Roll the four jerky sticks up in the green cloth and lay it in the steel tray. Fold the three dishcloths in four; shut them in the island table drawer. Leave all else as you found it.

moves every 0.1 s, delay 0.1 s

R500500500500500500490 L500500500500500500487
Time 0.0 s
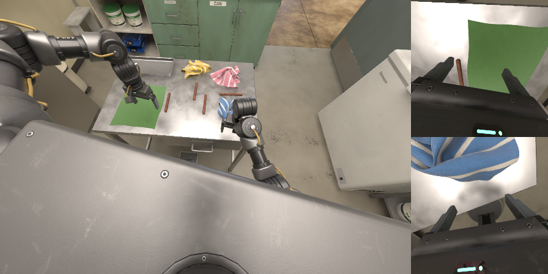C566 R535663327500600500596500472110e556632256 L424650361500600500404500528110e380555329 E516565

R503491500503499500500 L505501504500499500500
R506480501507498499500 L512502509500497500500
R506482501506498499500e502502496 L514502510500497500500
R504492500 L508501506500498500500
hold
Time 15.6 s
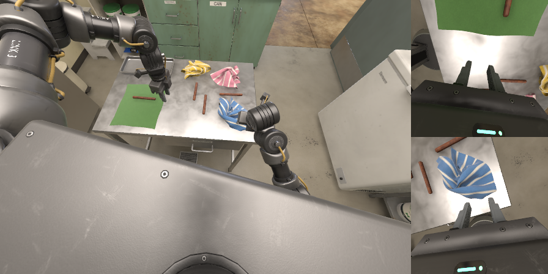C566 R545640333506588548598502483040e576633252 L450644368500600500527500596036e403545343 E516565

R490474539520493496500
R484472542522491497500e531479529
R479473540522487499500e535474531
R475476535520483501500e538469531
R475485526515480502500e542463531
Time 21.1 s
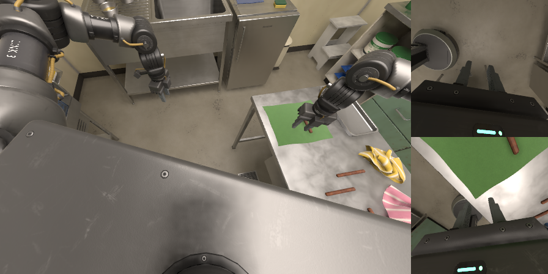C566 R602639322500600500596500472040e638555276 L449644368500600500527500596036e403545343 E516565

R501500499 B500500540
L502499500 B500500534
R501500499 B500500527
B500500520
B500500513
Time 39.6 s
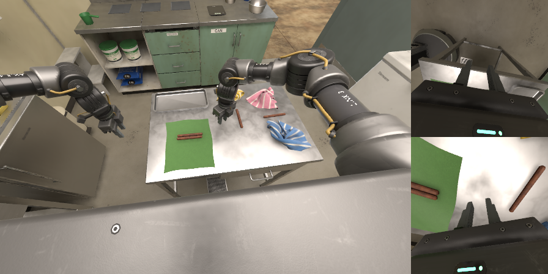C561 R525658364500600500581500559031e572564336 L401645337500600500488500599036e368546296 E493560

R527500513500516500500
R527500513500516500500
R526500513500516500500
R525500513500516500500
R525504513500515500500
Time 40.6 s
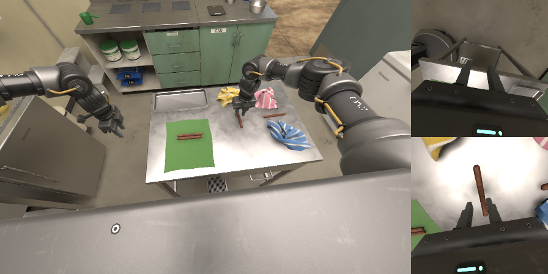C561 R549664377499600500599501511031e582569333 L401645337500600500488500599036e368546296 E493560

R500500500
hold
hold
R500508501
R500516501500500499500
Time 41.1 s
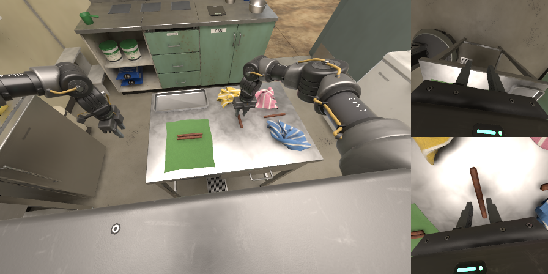C561 R550665378500600500599500511031e581570333 L401645337500600500488500599036e368546296 E493560

R500518500
R500515501
R500510501
R500506500
R500503499
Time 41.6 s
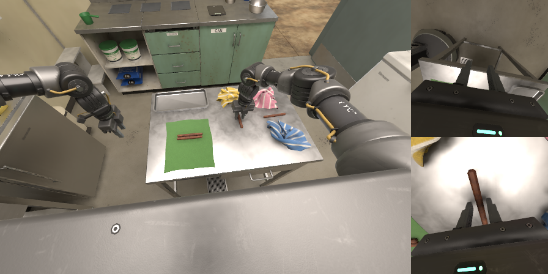C561 R550672378500600500599500511031e578574332 L401645337500600500488500599036e368546296 E493560

hold
hold
R500500500500500500497
hold
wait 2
R500500500500500500497
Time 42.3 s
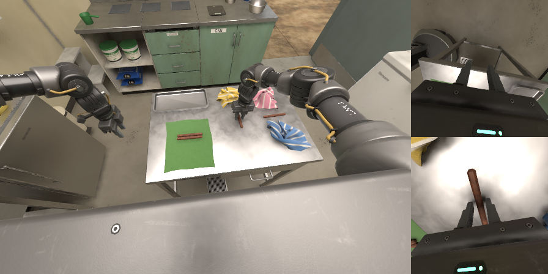C561 R550672378500600500599500511028e578574332 L401645337500600500488500599036e368546296 E493560

hold
R500500500500500500497
hold
R500499500500500500497
hold
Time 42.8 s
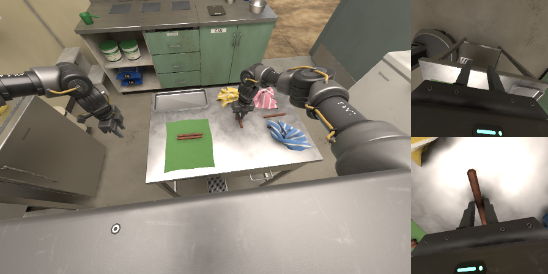C561 R550672378501600500599500511019e578574332 L401645337500600500488500599036e368546296 E493560

R500500500500500500497
hold
R500500500500500500497
hold
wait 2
R499487499501496500500
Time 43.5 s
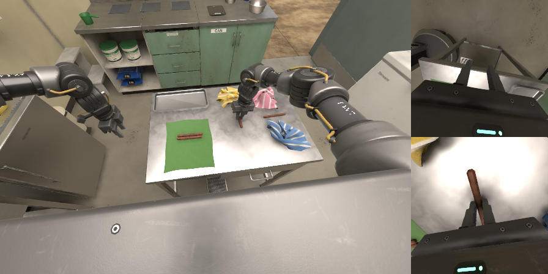C561 R550672378501600500599500511015e577574332 L401645337500600500488500599036e368546296 E493560

R497475497501492500500e513480503
R496472497500490500500
R495478495499490500500
R493486495500488501500
R491493494500486501500
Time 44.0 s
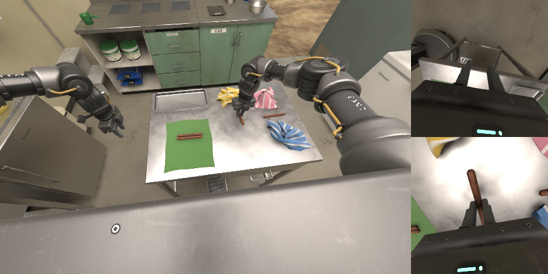C561 R548662376500600500597500525015e582566334 L401645337500600500488500599036e368546296 E493560

R490496493500485500500
R487497491500485500500
R485497490500485500500
R483497489500485500500
R481497487500485500500
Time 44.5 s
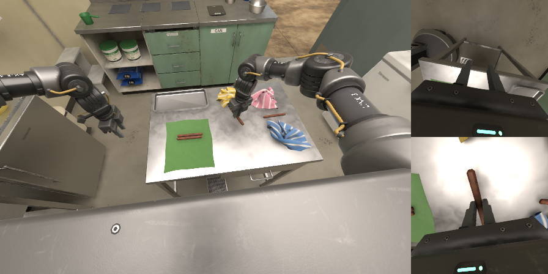C561 R541660372500600501587500549015e581565334 L401645337500600500488500599036e368546296 E493560

R479498486500485500500
R477498486500485500500
R476497486500485500500
R475497484499485500500e485494503
R474498484499485500500
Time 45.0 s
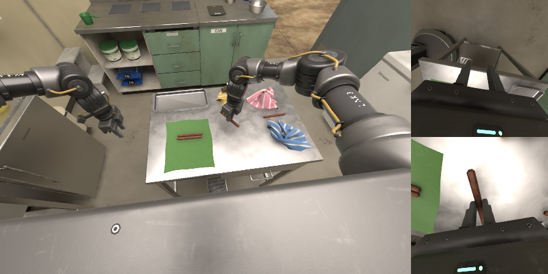C561 R530659365500600501571500571015e575563335 L401645337500600500488500599036e368546296 E493560

R473499484500485500500
R472499483500484500500
R472499483500485500500
R471499483500485500500
R471499484500485500500
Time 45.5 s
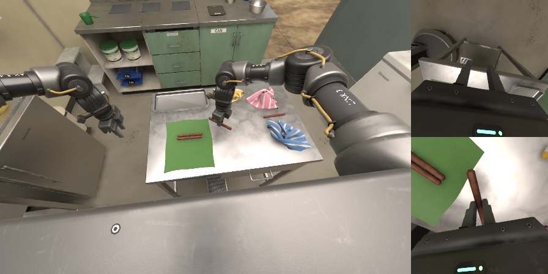C561 R516658357500600500549500587015e565563336 L401645337500600500488500599036e368546296 E493560

R471499484500485500500
R471499484500485500500
R470499484500485500500
R471499485500485500500e473497498
R472499486500485500500e471496498
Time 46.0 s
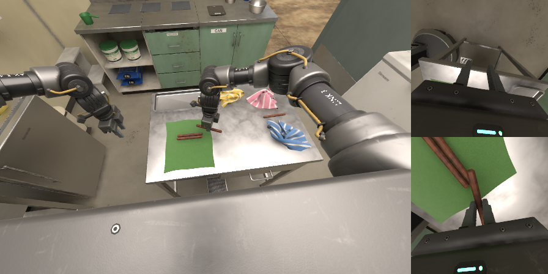C561 R501658349500600500525500597015e553563336 L401645337500600500488500599036e368546296 E493560

R472499487500485500500
R471501488500485500500
R469507488500487500500
R468514488500489500500
R470519489500490500500
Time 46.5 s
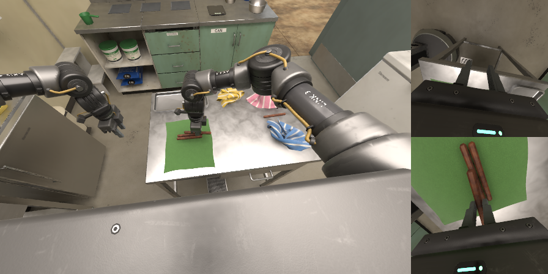C561 R486660343500600500500500600015e537564333 L401645337500600500488500599036e368546296 E493560

R477520492500491500500
R487517495500494501500
R495512499
R500508500
R501505500501500500507
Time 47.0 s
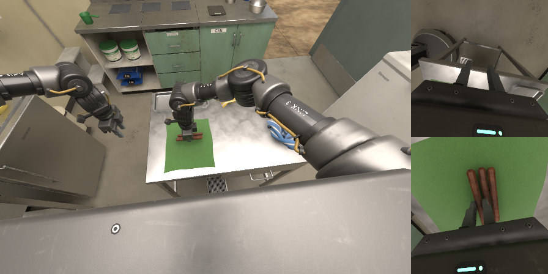C561 R478668340500600500489500599015e530569329 L401645337500600500488500599036e368546296 E493560

hold
hold
hold
hold
hold
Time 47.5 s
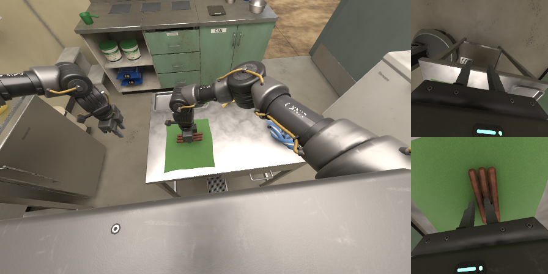C561 R478669340500600501489499599022e530569329 L401645337500600500488500599036e368546296 E493560

hold
R504484502
R509470504
R515472507e516477511
R519484507
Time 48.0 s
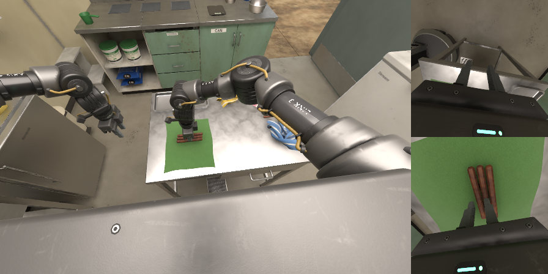C561 R480661341500600501489499599022e534563332 L401645337500600500488500599036e368546296 E493560

R523491508
R526492509499501500500
R530493510
R533492511
R537493511
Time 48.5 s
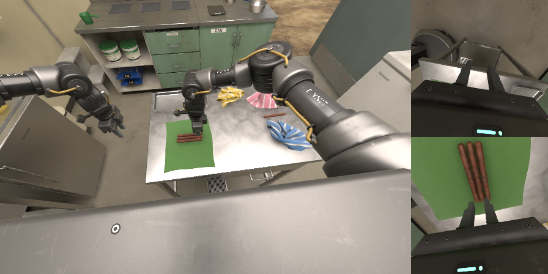C561 R493657346500600500490500599022e548559336 L401645337500600500488500599036e368546296 E493560

R539494512500500500503
R542495512
R543495513e538489502
R545495513500501500500
R546495514
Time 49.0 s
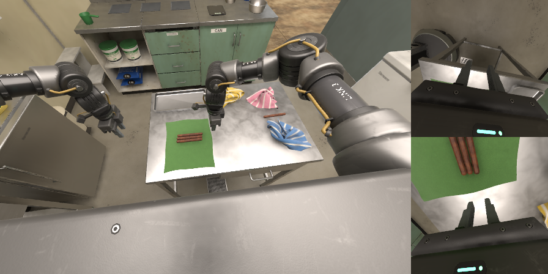C561 R513654352500600500490500600025e567555337 L401645337500600500488500599036e368546296 E493560

R548496514
R549496514
R549497514
R549497515500501499500
R548497515e531493492
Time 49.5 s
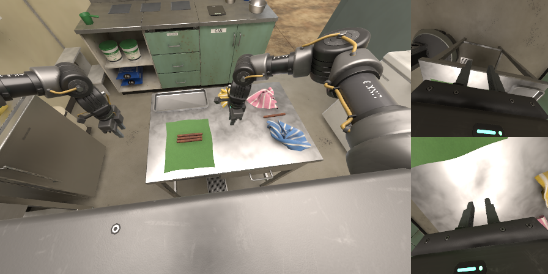C561 R538652359500600500491500600025e587552334 L401645337500600500488500599036e368546296 E493560

R548497515e530493491
R548498515e527493492
R547498515
R546498514500501500500
R545499514500501500503
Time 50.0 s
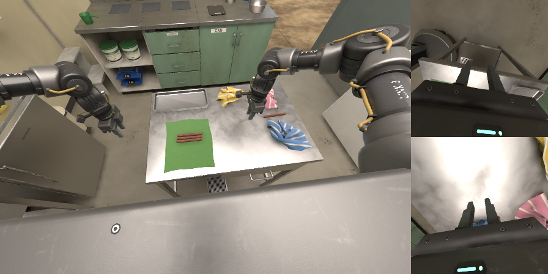C561 R562651367500600500492500600025e601549330 L401645337500600500488500599036e368546296 E493560

R543499514
R541499514
R537499514500501500500
R534500513
R532503513
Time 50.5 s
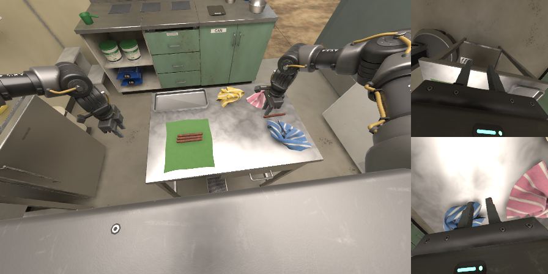C561 R583650374500600500493500600028e607550326 L401645337500600500488500599036e368546296 E493560

R531506513e499503502
R528510513
R527514513
R526518512e491521504
R523517512e489522503
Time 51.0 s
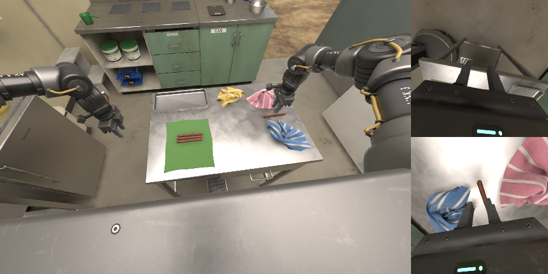C561 R598655380500600500493500600028e605555327 L401645337500600500488500599036e368546296 E493560

R515511507e492515503
hold
hold
hold
R500500500
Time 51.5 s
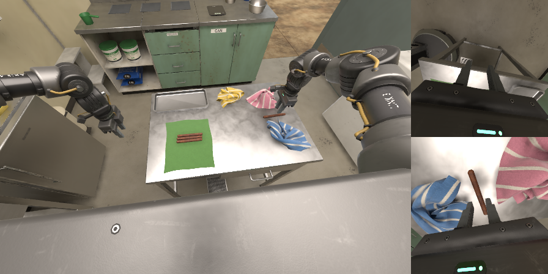C561 R603659382500600500493500600028e603559328 L401646337500600500488500599036e368546296 E493560

R500502501
R500511500500498500500
R500520499500497500500
R500523499500496500500
R500521500500496500500
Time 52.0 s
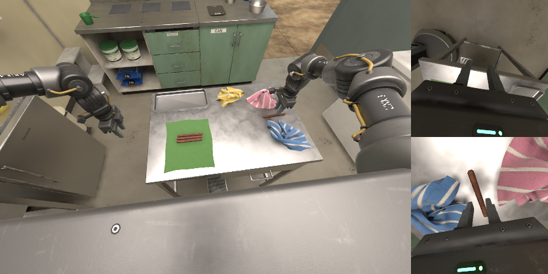C561 R603665382500600500490500600028e600564328 L401646337500600500488500599036e368546296 E493560

R500518500500497500500
R500515500500497500500
R500510500501496500500
R500506500501496500500
hold
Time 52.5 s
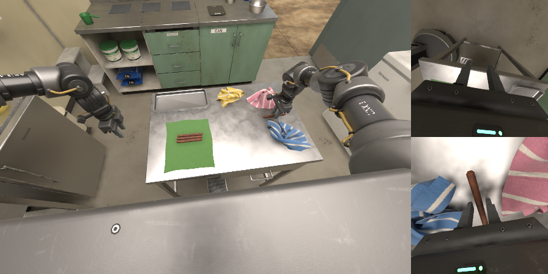C561 R603672382500600500484500599028e597570328 L401646337500600500488500599036e368546296 E493560

hold
hold
R500500500500500500497
hold
hold
R500499500500500500497
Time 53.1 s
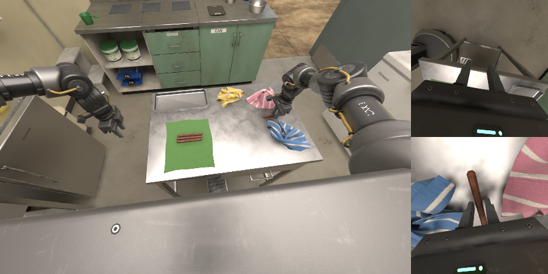C561 R603673382500600500483500598025e596570328 L401646337500600500488500599036e368546296 E493560

hold
R500500500500500500497
hold
R500500499500500500497
hold
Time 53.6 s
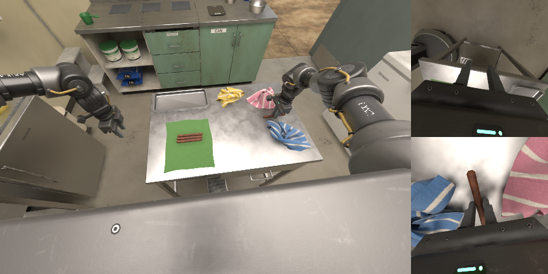C561 R603673382500600500483500599016e597570328 L401646337500600500488500599036e368546296 E493560

R500500500500500500497
hold
hold
hold
hold
R499483500
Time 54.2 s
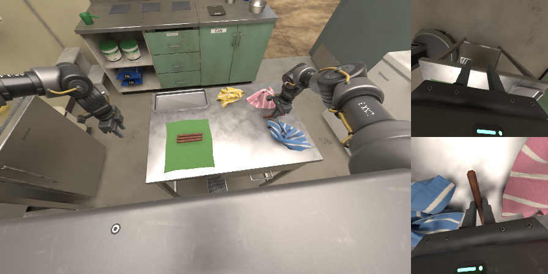C561 R603673382500600500483500598015e596570328 L401646337500600500488500599036e368546296 E493560

R498468499
R497464499
R496473497
R493483498
R490492497
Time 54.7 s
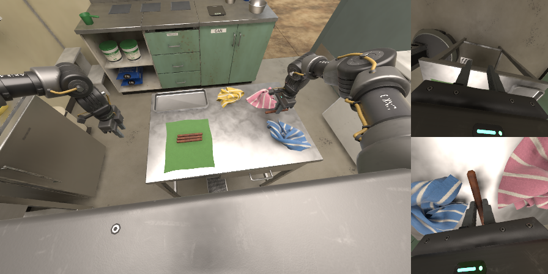C561 R602660382500600500483500599015e604559328 L401645337500600500488500599036e368546296 E493560

R485498496499501500500
R481498495
R475498493500501500500
R471498491
R467498490
